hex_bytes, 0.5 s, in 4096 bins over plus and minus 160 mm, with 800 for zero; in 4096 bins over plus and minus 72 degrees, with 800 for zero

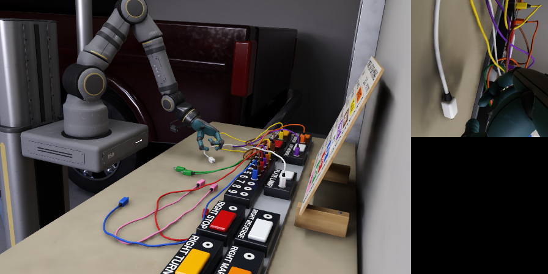R 47 393 1128, 23 69 -68, 95 0 32, 11, tips 15 22 90, 14 56 91, 5 37 62. Base. Camera 432, 2 29 96, 100 -6 0

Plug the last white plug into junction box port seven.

8EF7E68BD7F080B7E7DB5800800800800800800800800800800800800
